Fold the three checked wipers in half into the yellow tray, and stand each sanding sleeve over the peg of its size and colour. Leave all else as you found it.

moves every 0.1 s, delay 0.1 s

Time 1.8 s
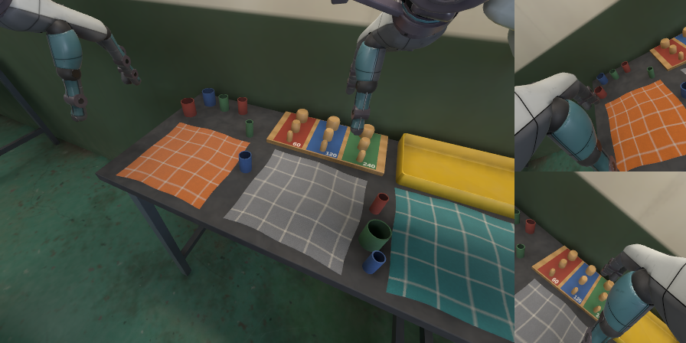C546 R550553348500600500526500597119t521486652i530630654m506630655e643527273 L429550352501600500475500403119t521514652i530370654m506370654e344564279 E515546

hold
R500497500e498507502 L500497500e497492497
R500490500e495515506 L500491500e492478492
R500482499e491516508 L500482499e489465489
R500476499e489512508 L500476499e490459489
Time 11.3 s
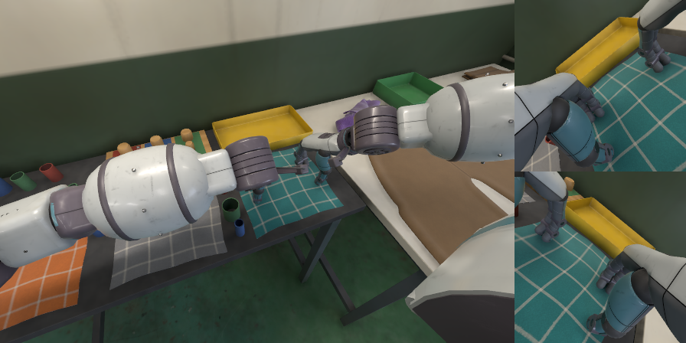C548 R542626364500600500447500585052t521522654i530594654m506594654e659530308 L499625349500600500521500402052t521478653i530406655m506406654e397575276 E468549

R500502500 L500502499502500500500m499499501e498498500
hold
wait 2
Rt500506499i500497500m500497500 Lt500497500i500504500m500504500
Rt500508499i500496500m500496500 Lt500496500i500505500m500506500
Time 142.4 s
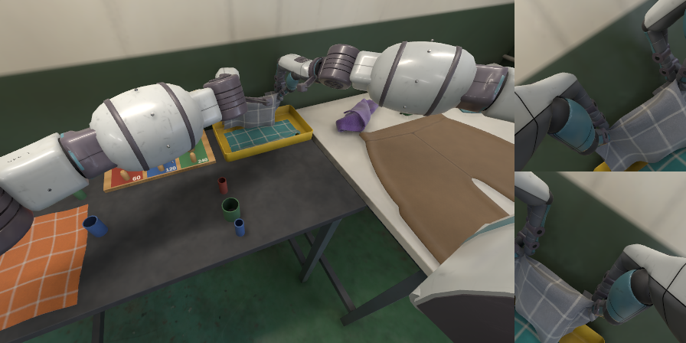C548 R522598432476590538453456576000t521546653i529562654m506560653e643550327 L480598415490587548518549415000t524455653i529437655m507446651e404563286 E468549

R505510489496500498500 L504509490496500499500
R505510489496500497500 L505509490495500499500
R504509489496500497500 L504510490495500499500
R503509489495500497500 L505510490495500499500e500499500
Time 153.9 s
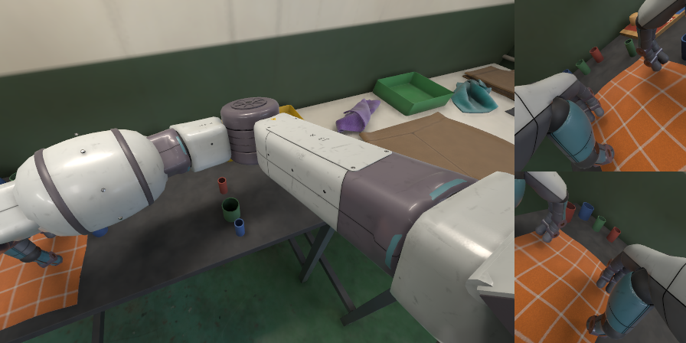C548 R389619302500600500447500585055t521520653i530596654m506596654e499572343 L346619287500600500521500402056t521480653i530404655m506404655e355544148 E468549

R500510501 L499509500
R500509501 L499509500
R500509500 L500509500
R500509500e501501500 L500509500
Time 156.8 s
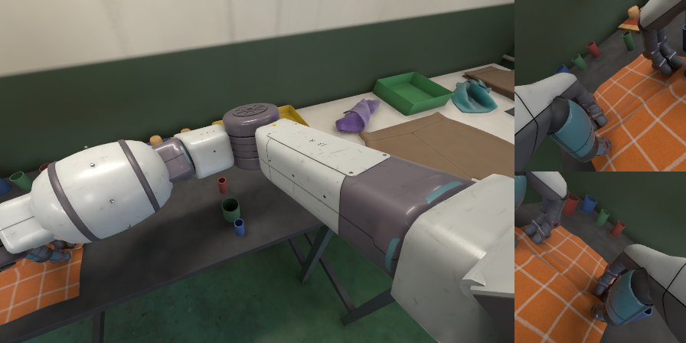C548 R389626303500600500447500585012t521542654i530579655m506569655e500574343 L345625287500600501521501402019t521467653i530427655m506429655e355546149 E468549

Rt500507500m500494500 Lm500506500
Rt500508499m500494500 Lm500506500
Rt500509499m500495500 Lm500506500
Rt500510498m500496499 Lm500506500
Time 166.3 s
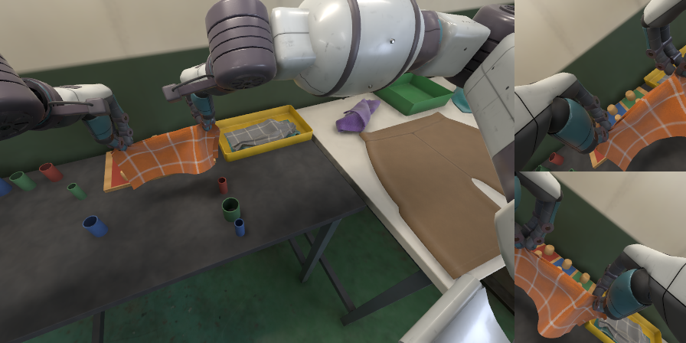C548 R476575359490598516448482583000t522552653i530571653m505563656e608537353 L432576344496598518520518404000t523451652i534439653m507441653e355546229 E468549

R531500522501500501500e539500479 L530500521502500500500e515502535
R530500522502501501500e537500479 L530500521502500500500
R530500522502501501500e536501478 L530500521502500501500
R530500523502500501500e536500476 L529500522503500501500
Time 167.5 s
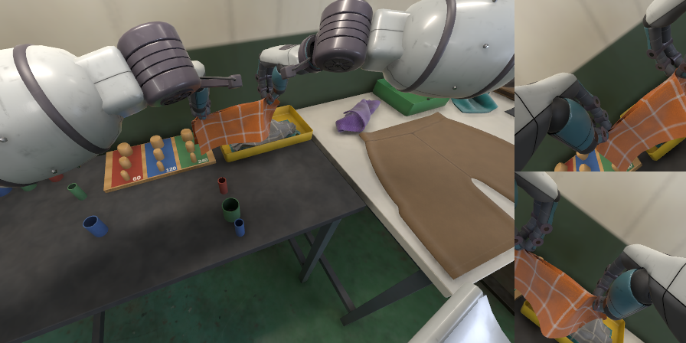C548 R513576390485596524449472581000t522552653i530570652m505563656e646536325 L469577374494596528520528406000t523451652i534439653m507441653e381550270 E468549

R528503526503500502500 L527503525504500500500e524502523
R527502526503500502500 L526503525504500501500e525503522
R526503526503500502500 L525504524503500501500e525503521
R523503524 L523502523503500500500e523502518
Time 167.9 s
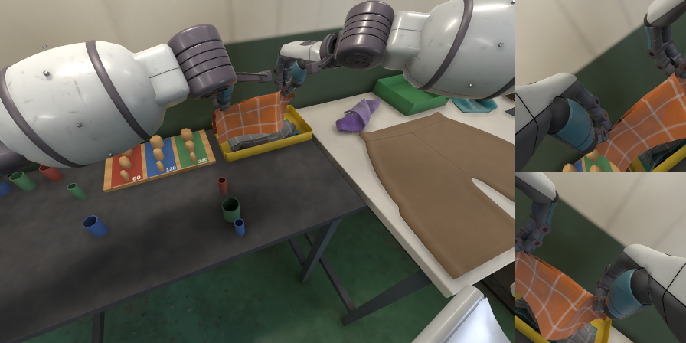C548 R524578401483594528450467580000t522552653i530570652m505563656e652535317 L481578385493595532520533407000t523451652i534439653m507441653e392550280 E468549

R520503520502500501500 L520503520503500500500e520502515
R516502516502500501500 L515502516
R512502511 L511501511502500500500
R506501506 L505501506
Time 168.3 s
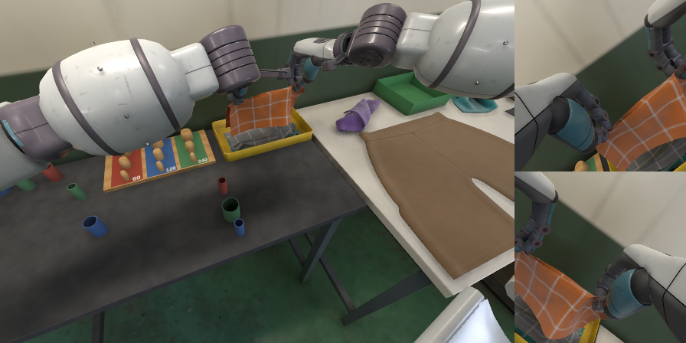C548 R531579408482594530450465579000t522552653i530570652m505563656e655535314 L488579392493594534520535408000t523451652i534439653m507441653e399551285 E468549

L501501502
L499500500
hold
R501500500501500501500
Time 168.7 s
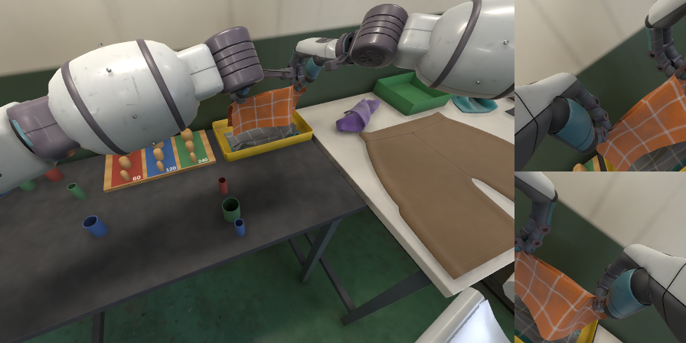C548 R532579409482594530450465579000t522552653i530570652m505563656e655535314 L488579393493593535520536409000t523451652i534439653m507441653e400551285 E468549

hold
hold
hold
hold
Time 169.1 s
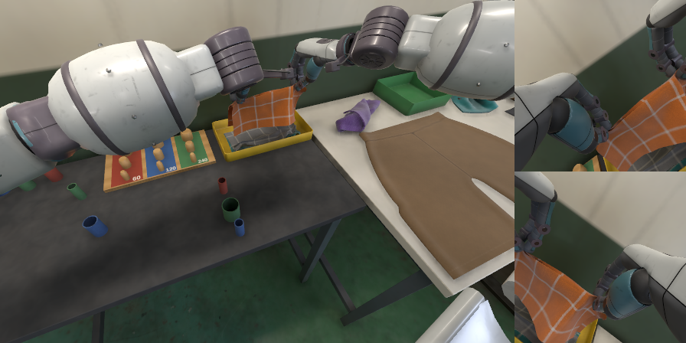C548 R532579409481593531451464579000t522552653i530570652m505563656e655535314 L488579393493593535520536409000t523451652i534439653m507441653e400551285 E468549

hold
hold
R500499500
hold
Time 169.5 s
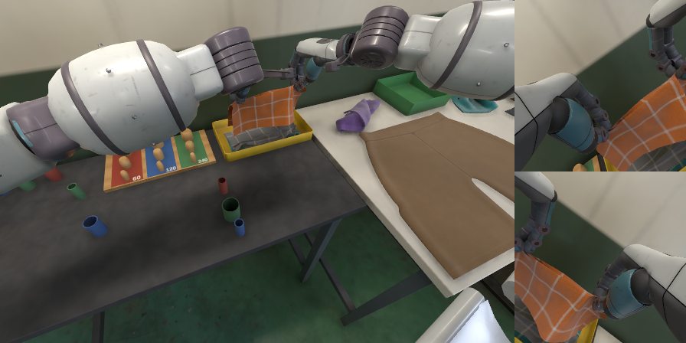C548 R532579409481593531451464579000t522552653i530570652m505563656e655535314 L488579393493593535520536409000t523451652i534439653m507441653e400551285 E468549

hold
hold
hold
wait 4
R498502504499501499500 L498502504
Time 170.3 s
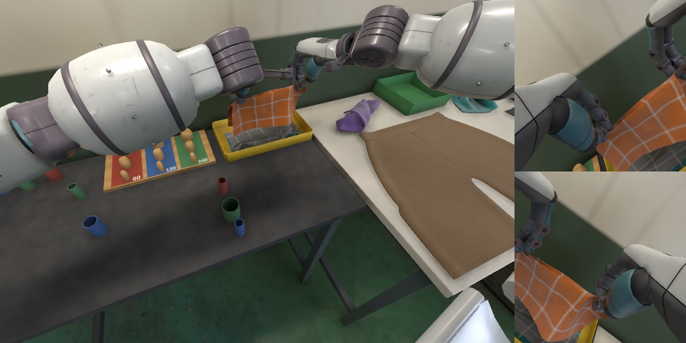C548 R532579409481593531451464579000t522552653i530570652m505563656e655535314 L488579393493593535520536409000t523451652i534439653m507441653e400551285 E468549

R496504509499503499500 L496503508
R495506514499504499500 L495506513
R494506516499504499500 L494507516
R493507518498504499500 L493508518e503499502
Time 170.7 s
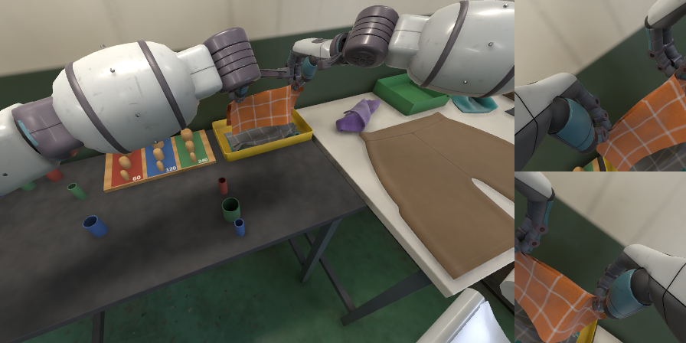C548 R530581414484594530454466582000t522552653i530570652m505563656e651536319 L486581398493594535520535409000t523451652i534439653m507441653e401553286 E468549

R492507519498505499500 L492507519
R492508519499505499500 L492507520500501500500
R492508519499505499500 L492508520
R492508520498505499500 L492508520500500500500
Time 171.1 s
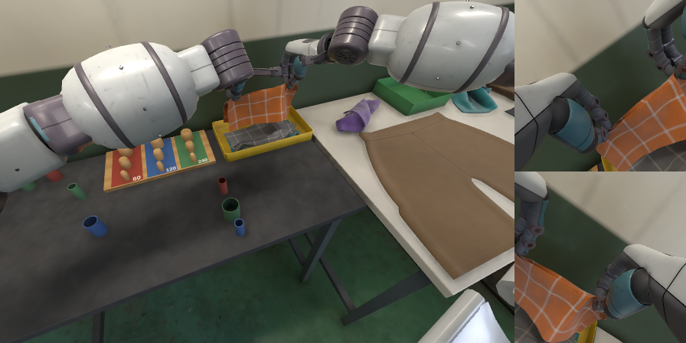C548 R526584422487595528460469586000t522552653i530570652m505563656e645538327 L483584406493594534519535408000t523451652i534439653m507441653e403553287 E468549

R492507519499505499500e484501517 L492508519
R493506517499505499500 L493507518500500500500e506500504
R494504515499504499500 L494506515e505499503
R496504512499503499500 L495503512
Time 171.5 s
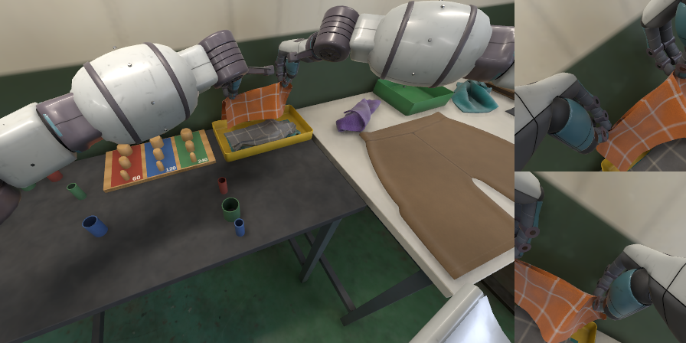C548 R523587429490596526465472590000t522552653i530570652m505563656e638538333 L480587414493594533519534408000t523451652i534439653m507441653e405553289 E468549

R497504508500502499500 L497504508
R499502505500502500500 L498502505
L499500501500500500500
hold
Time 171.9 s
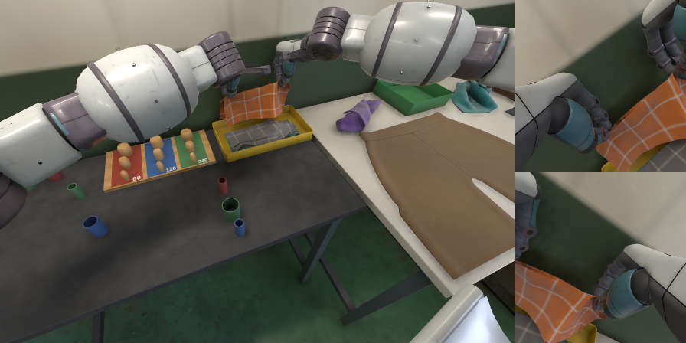C548 R523588432491596526468473591000t522552653i530570652m505563656e636539335 L479588416493594533519534408000t523451652i534439653m507441653e406554289 E468549

hold
L500500500
R500500500
hold
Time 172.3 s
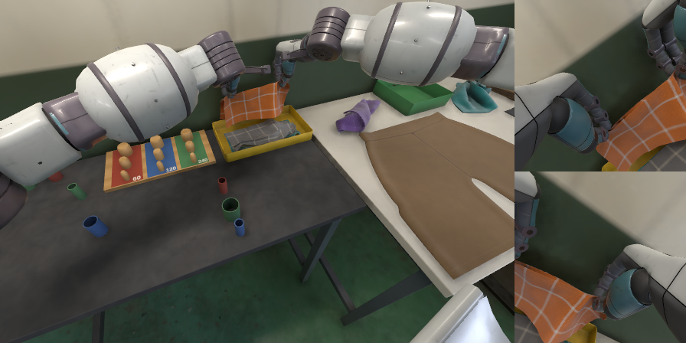C548 R523588432491596526468473591000t522552653i530570652m505563656e636539335 L479588416493594533519534408000t523451652i534439653m507441653e406554289 E468549

hold
hold
hold
hold
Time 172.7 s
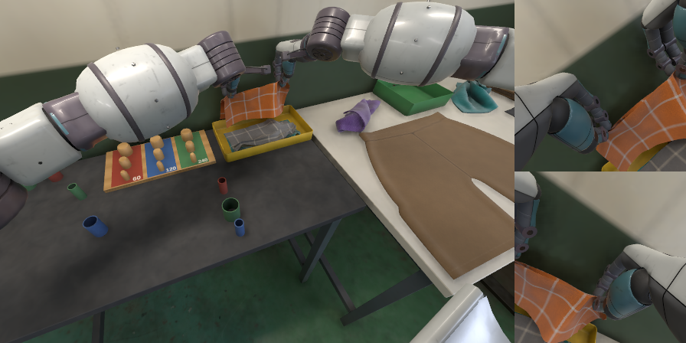C548 R522588432491596526468473591000t522552653i530570652m505563656e636539335 L479588416493594534519534408000t523451652i534439653m507441653e406554289 E468549

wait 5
R501503502501500500500 L501503501
R502506503502500500500 L502506503501500500500
R503509504502500501500 L503509504502500500500
R503511504503500501500 L503511503
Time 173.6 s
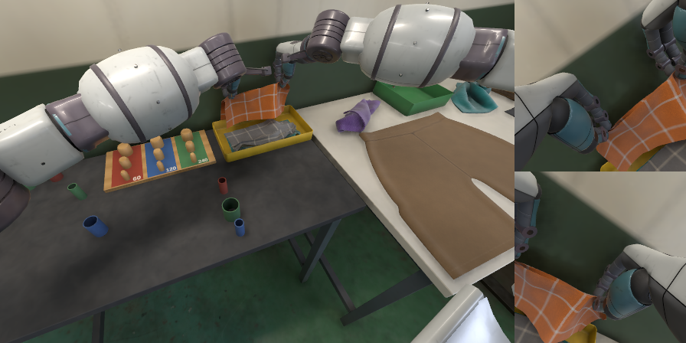C548 R523590433490596527468471590000t522552653i530570652m505563656e636540335 L480590417493594534519535408000t523451652i534439653m507441653e407556289 E468549

R503514502503500501500 L503514501502500501500
R502515499 L502515499e500507499
R502514497 L502515496e499507498
R503513494 L502513494e498507497
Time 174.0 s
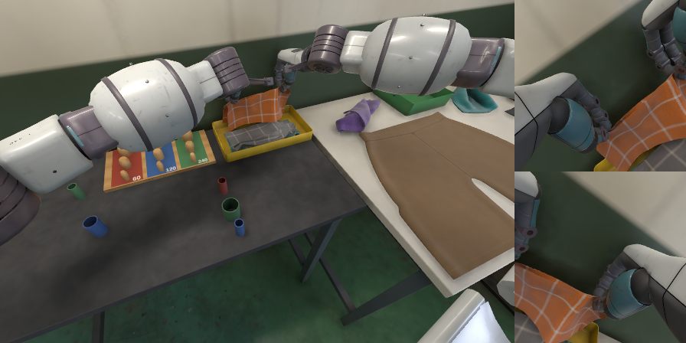C548 R524595433489595530468468589000t522552653i530570652m505563656e637541334 L481595417492593536519537409000t523451652i534439653m507441653e408559289 E468549

R503512491500499500500 L502512491e496505496
R504511489 L503511488499500500500e496506496
R503509488499499500500 L503509488e496506496
R503509488 L503509488498500499500
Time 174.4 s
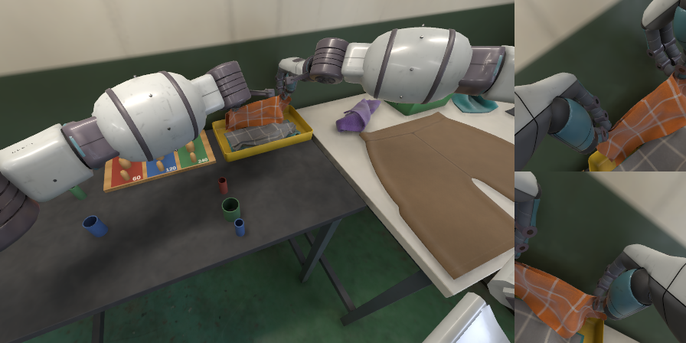C548 R525600429489595530467468589000t522552653i530570652m505563656e639541332 L482600413492593536519537409000t523451652i534439653m507441653e406562287 E468549

R503510489498499499500 L503509488497500499500
R503510489497498499500 L502510489497500499500
R503509489497498499500 L502510489496500500500
R503509489497498499500 L503509489496500500500
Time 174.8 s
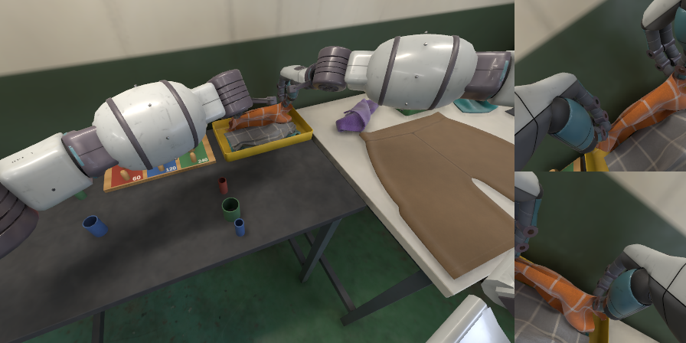C548 R527604424489596527465471589000t522552653i530570652m505563656e641541330 L483605408494594533520533408000t523449651i534441652m506441653e405564286 E468549

R503509489 L503508490497500499500i495513494
R503508491498499499500 L502508492497500499500
R502506493498499499500 L501506494497500499500e498499499
R501504496498499499500 L501504496i498516492
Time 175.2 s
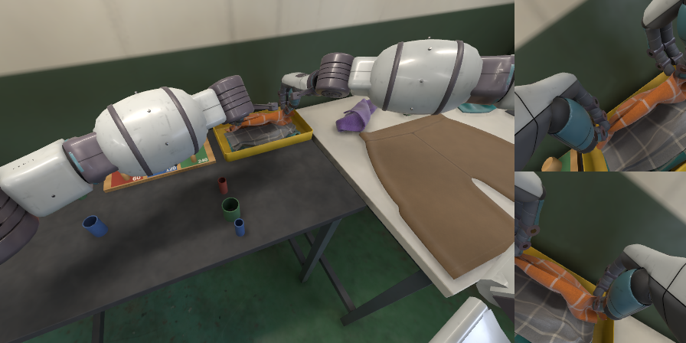C548 R528608420490597524463474589000t522552653i530570652m505563656e643541328 L484608404494596529520529406000t522448651i531438654m506441654e405565286 E468549

R501503498 L500502498499500500500
L500501499
Li492511495
hold
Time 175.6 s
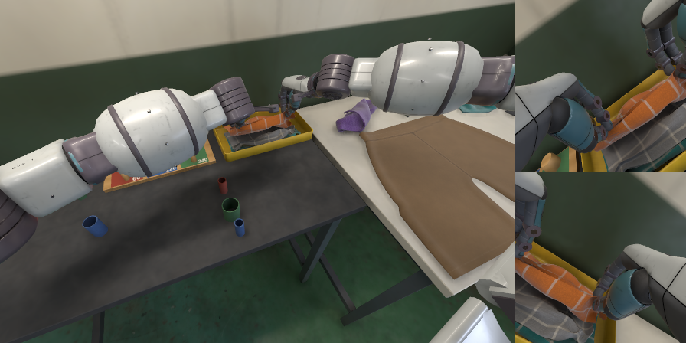C548 R528609419491597522462476589000t522552653i530570652m505563656e643541328 L484609403494596527520528406000t523448651i537441652m506441654e405565285 E468549

Li493513494
Lt503479491i498517492
hold
hold
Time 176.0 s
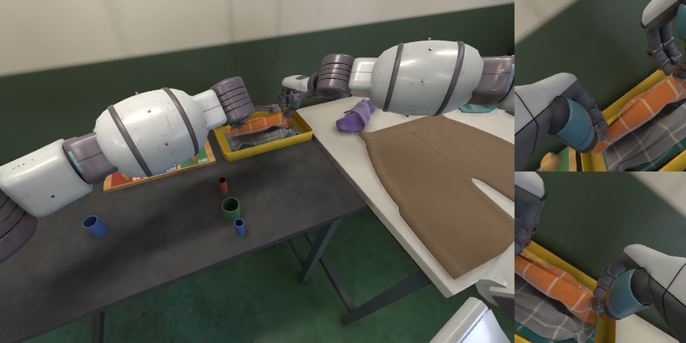C548 R528609419491597522462476589000t522552653i530570652m505563656e643541328 L484609403494596527520528406000t522447651i530436654m506440654e405565285 E468549

hold
hold
R501502498 L501502498499500500500
R501504495499499499500 L501504496498500500500
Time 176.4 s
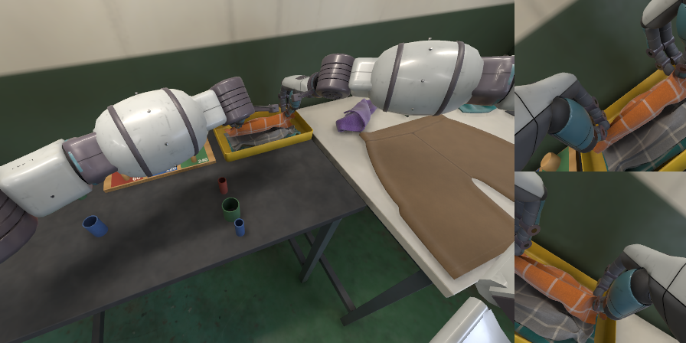C548 R528609419491597522462476589000t522552653i530570652m505563656e643541328 L485609403494596527520527406000t522447651i531437654m506440654e405565285 E468549

R502507492497499499500 L502507493497500499500
R503508491496498499500 L503508491496500499500
R504509490496498499500 L504509490496500499500
R504509490496498498500 L504509490496500499500
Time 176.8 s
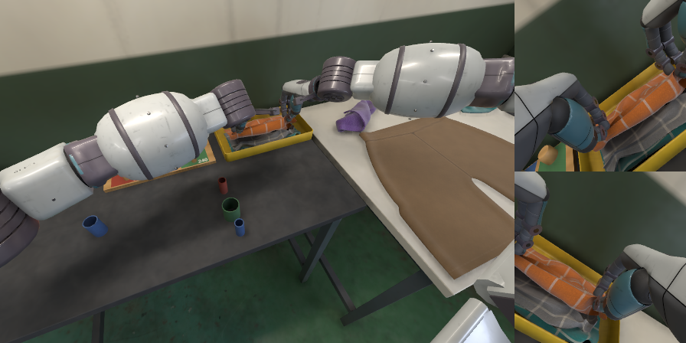C548 R529612415492598517459481589000t522552653i530570652m505563656e644541327 L486613399496597522520522405000t522447651i531437654m506440654e405567285 E468549

R504510489495498498500 L504509490495500499500
R504509490495497498500 L504508490494500499500e501499501
R503507493496497498500 L503507492495500500500
R502504495497498498500 L502504495497500500500
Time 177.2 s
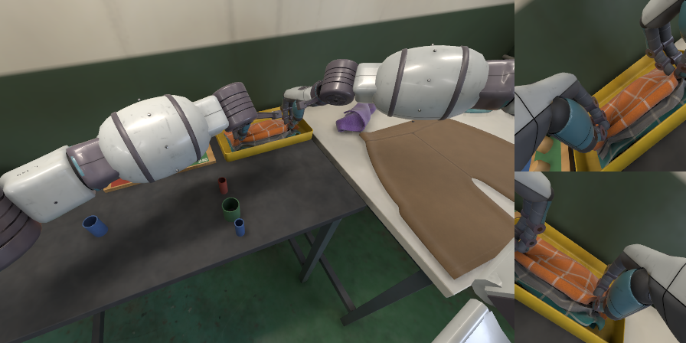C548 R531616410495599511456488589000t522552653i530571652m505563656e645541326 L487616395497599515521515403000t522447651i531437654m506440654e405567285 E468549

R501502497 L501502498
hold
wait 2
Rt503526489i500489496m502490494 L500499500t502483493i498515493m500507495
R500498500t501510495i500496499m501500497 Lt501496498i499502498m500497498
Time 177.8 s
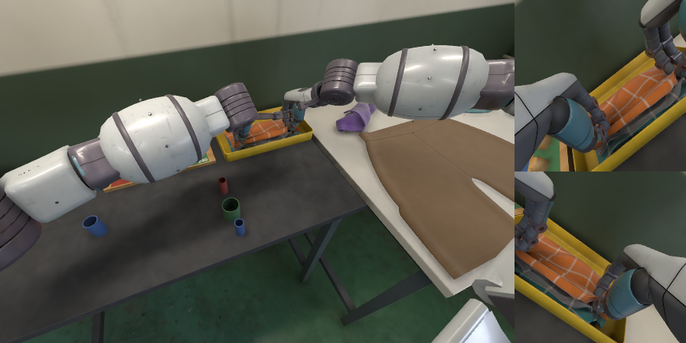C548 R531617410496599510455489589000t522552653i530571653m505563656e645541326 L488617394497599514521514403000t522447651i532437654m506440654e405567285 E468549

Rt499492499i500505501m500513500 L500498500t500510502i498490500m500488499
R500498500t499485500i500508502m500513500 L500498500t500516503i498485501m500487500
R500498500t499483501i500509502m500514499 L500497500m500489501
R500497500t499489501i500505501m500507499 Li499492501m500490501
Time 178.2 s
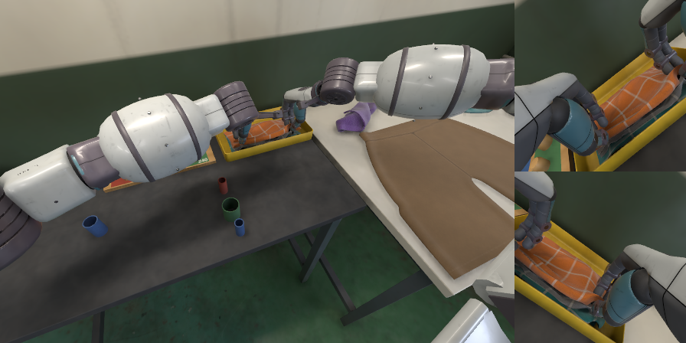C548 R531616410496599510455489589017t522540653i530578654m506577655e645541326 L488616394497599514521514403014t522460653i530424655m506427654e405567285 E468549

Rt500497500m500502499 L500498500m500494501
R500498500 L500498500
Rt500501500
hold
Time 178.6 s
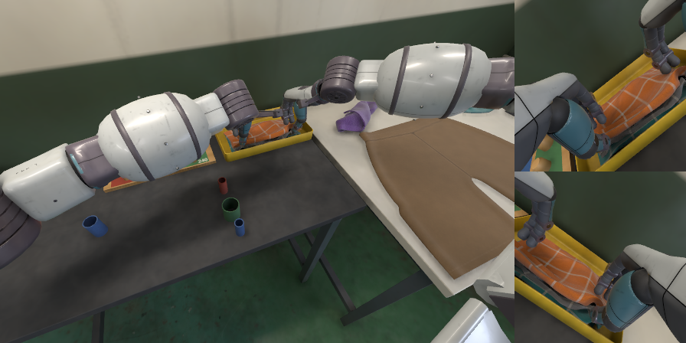C548 R531615410495599510455489589021t521537653i530579654m506579654e645541326 L488615394497599514521514403021t522463653i529422655m506422654e405567285 E468549

hold
R500496500t500495500i500504500m500504500 L500496500t500502500i500497500m500497500
R500491500500499500500t500492500i500508500m500508500 L500491500t500506500i500494500m500494500
R500485500500498500500t500489500i500510500m500511500 L500485500t500509500i500491500m500491500
R501482500500497500500t500489500i500511500m500511500 L500482499t500511500i500489500m500489500e498488502
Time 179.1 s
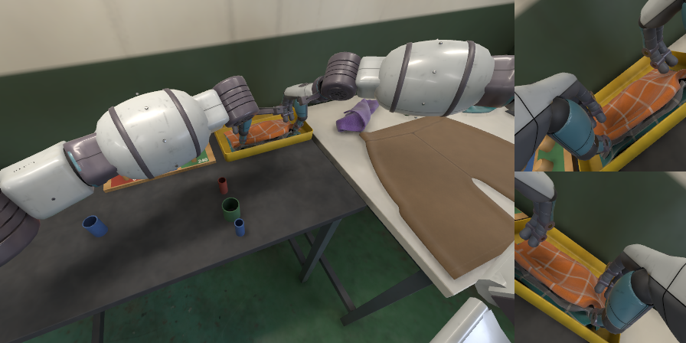C548 R531611410495599510454489588036t521530653i530586654m506586654e645540326 L488612394497599514521514403031t522468653i529416655m506416654e405565285 E468549

R501481500500497500500t500491500i500508500m500508500 L500480500t500511500i500490500m500490500
R500481500500497500500t500495500 L500481500m500493500
R499481500500497500500 L500481500
R499481501500497500500 L499481501
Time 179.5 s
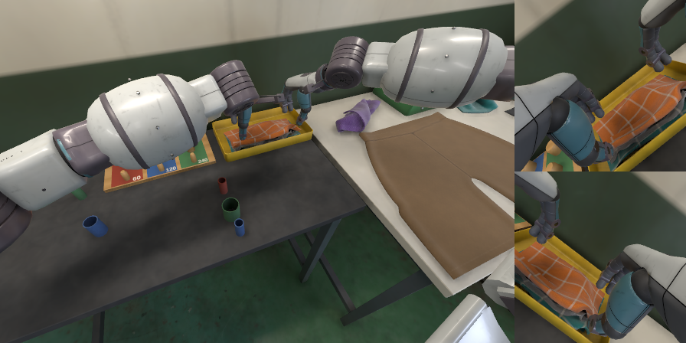C548 R531603410495599510450489586051t521522653i530594654m506594654e647539324 L488603394497599514521514403051t521478653i529406655m506406655e404561286 E468549

R500485500 L500485500
R500490500499498500500 L500491500
R500495500 L500495500e499494501
hold
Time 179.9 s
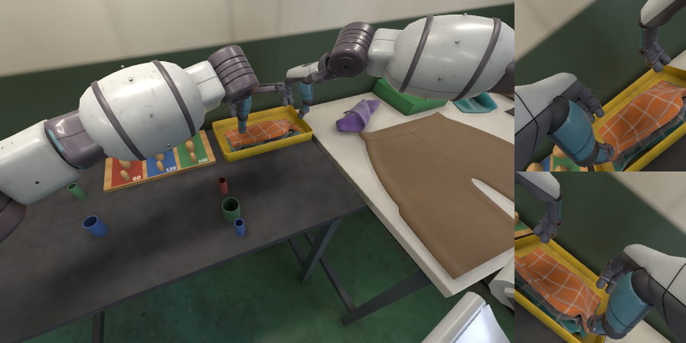C548 R531598410495599509447490584052t521522653i530594654m506594654e647538324 L488599394497599514521514403052t521478653i529406655m506406655e404558287 E468549

hold
hold
R498502501
R495503503
R492505505499500499500
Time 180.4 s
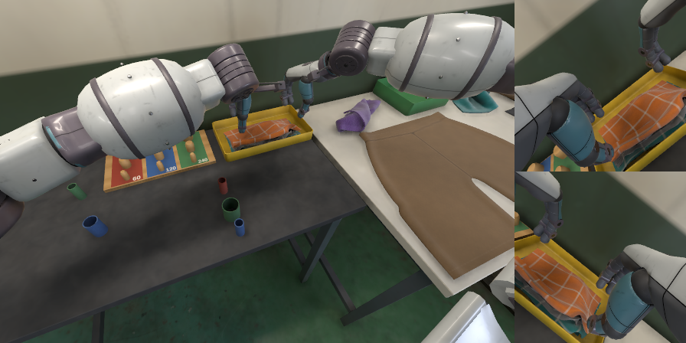C548 R531599410495599509447490584052t521522653i530594654m506594654e646538325 L488599394497599514521514403052t521478653i529406655m506406655e404558287 E468549

R490506506
R489507506498500499500
R489508506498500499500e489499512
R490510506498500499500e488499512
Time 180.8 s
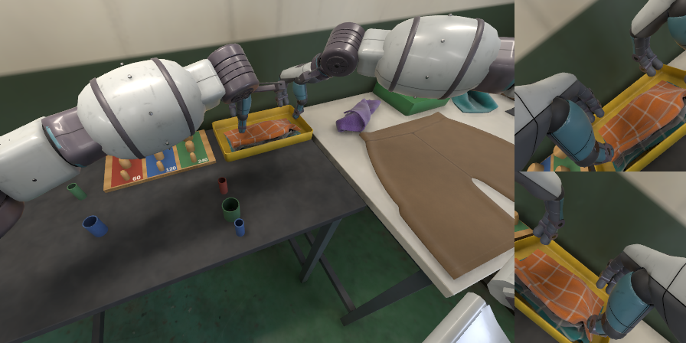C548 R526601412496600506447493584052t521522653i530594654m506594654e641539330 L488599394497599514521514403052t521478653i529406655m506406655e404558287 E468549

R490510505499500499500
R492513504498500499500
R494513504498500498500
R494514503498500498500
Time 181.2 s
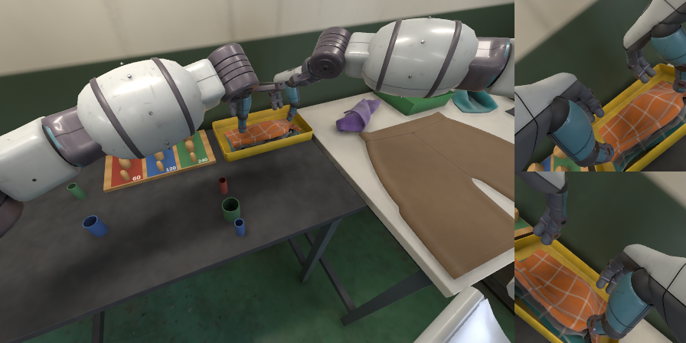C548 R523606414498600503447496585052t521522653i530594654m506594654e637540334 L488598394497599514521514403052t521478653i529406655m506406655e404558287 E468549

R496514502
R497515501499500499500
R498515501498500499500
R499515501
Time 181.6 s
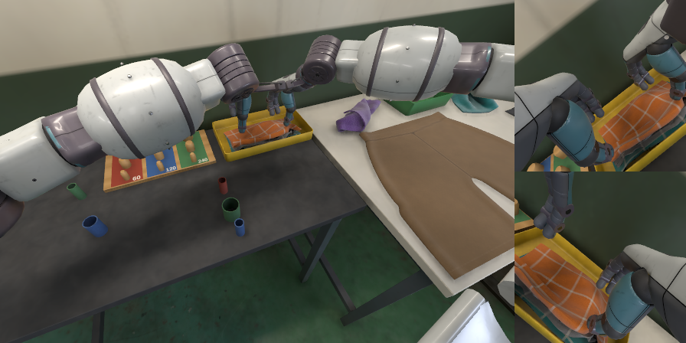C548 R521612415500600501447499585052t521522653i530594654m506594654e634542336 L488598394497599514521514403052t521478653i529406655m506406655e404558287 E468549

R500515500
R500514499
R500512500
R500510500
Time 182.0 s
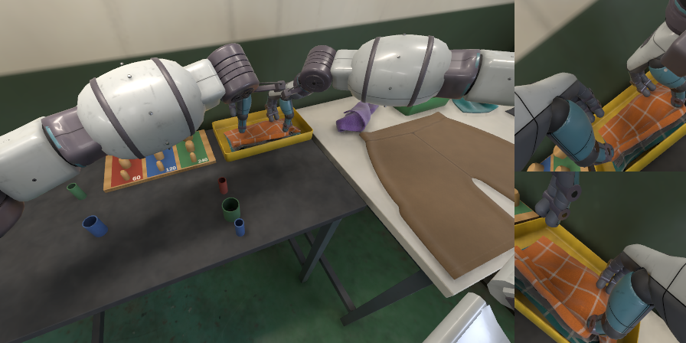C548 R521619415500600500447500585052t521522653i530594654m506594654e633544337 L488598394497599514521514403052t521478653i529406655m506406655e404558287 E468549

R500507500
hold
R500501500
hold
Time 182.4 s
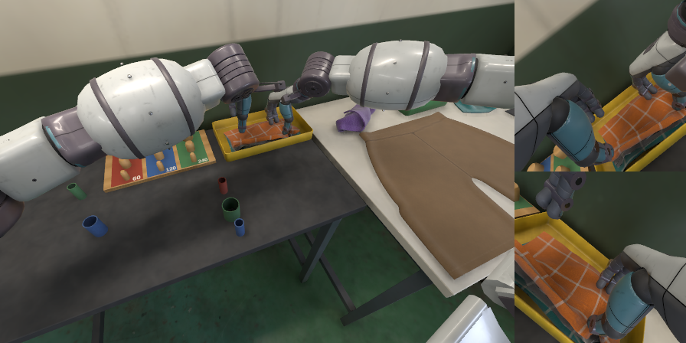C548 R521621415500600500447500585052t521522653i530594654m506594654e633544337 L488598394497599514521514403052t521478653i529406655m506406655e404558287 E468549

hold
R500496500
R500490500
R500484500t501499501
R501480500t500499500
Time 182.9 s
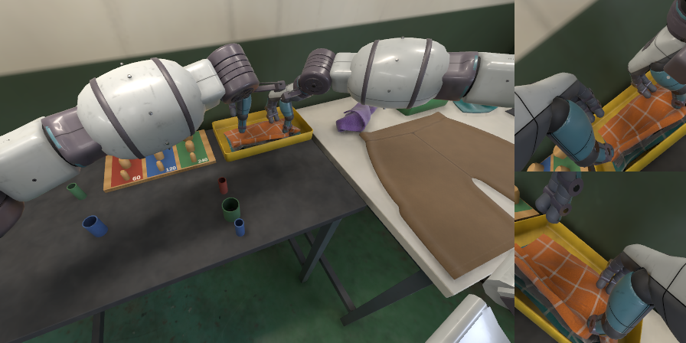C548 R521617415500600500447500585052t521522653i530594654m506594654e634543336 L488599394497599514521514403052t521478653i529406655m506406655e404558287 E468549

R502477500
R503476499
R505476498
R507477498
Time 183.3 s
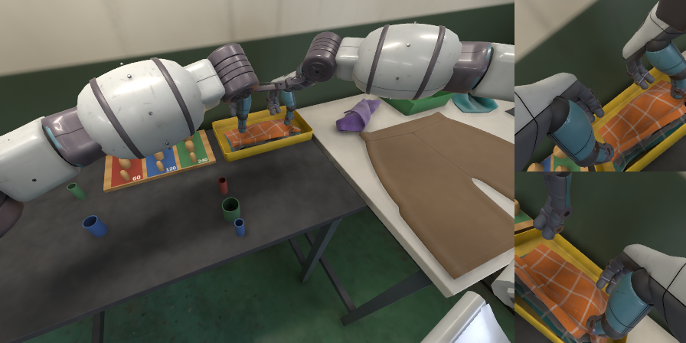C548 R522607415500600500447500585053t521521653i530594654m506594654e636541335 L488598394497599514521514403052t521478653i529406655m506406655e404558287 E468549

R508480496t500501500
R507483496
R506487497
R505490498
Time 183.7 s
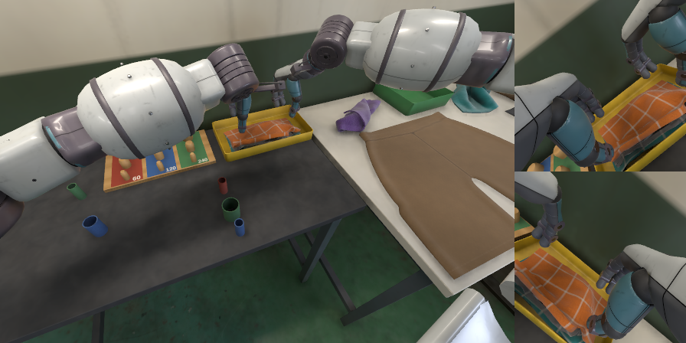C548 R525600413500600500447500585052t521522653i530594654m506594654e639539332 L488598394497599514521514403052t521478653i529406655m506406655e404558287 E468549

Re501495499
hold
hold
hold
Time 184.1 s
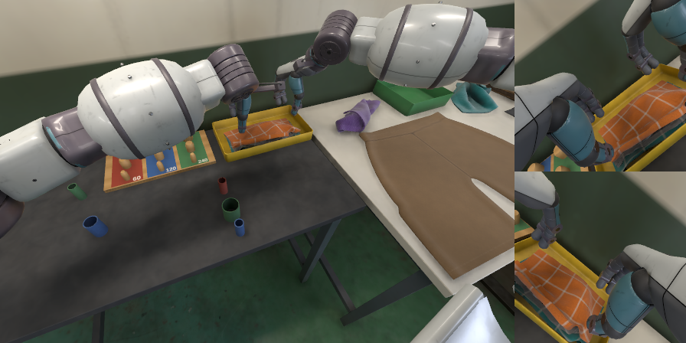C548 R526599413500600500447500585052t521522653i530594654m506594654e639539332 L488599394497599514521514403052t521478653i529406655m506406655e404558287 E468549

L492498495499503500500i500499500m500499500
L484496489499505500500t500501500i500498500
L475494483499507500500m500499500
L470494479499508500500e465496475
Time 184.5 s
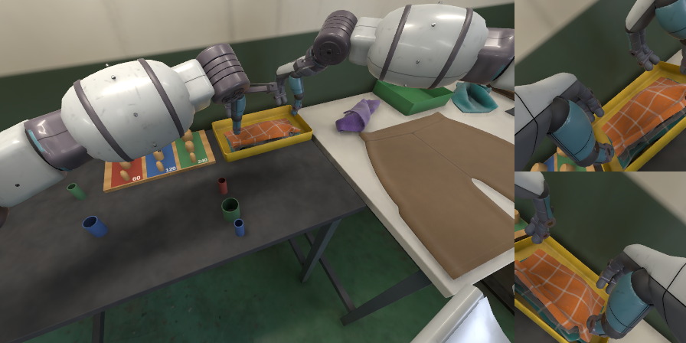C548 R526599413500600500447500585052t521522653i530594654m506594654e639539332 L482598390498599513514513402054t522479653i530405655m506405655e397558282 E468549

L465494476498510500500e461494470
L464495474498511500500e462496467
L463495473498511499500e462495464
L463497472497511499500e465496463
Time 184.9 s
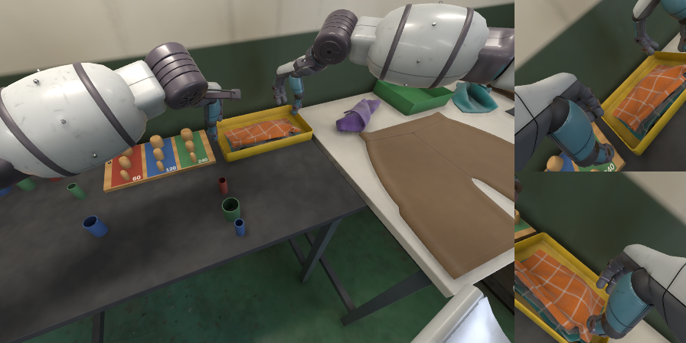C548 R526598413500600500447500585052t521522653i530594654m506594654e639538332 L467595379499599511499511401054t521479653i529404655m506405655e381555268 E468549

L464497472497511500500e467495462
L464497472498511500500e469494461
L465498471498512499500e471495460
L465499471497512499500e473496459
